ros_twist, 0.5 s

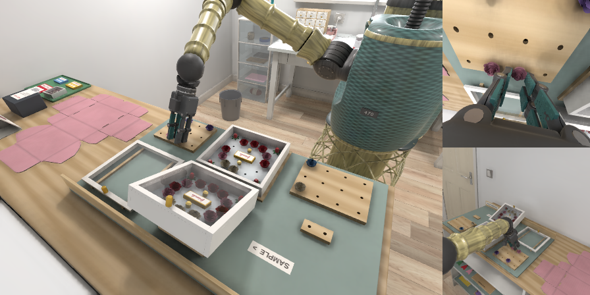R 766 -458 55, 42 1 -91, -2 100 0, 27. Base. Camera 1130 94 528, -56 -53 -64, -67 74 -4

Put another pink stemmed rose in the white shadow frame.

twist: {linear: {x: -0.009, y: 0.015, z: 0.053}, angular: {x: 0.00, y: 0.00, z: 0.00}}
gripper: {position: 0.020}
cmd_vel: {linear: {x: 0.000, y: 0.000}, angular: {z: 0.000}}
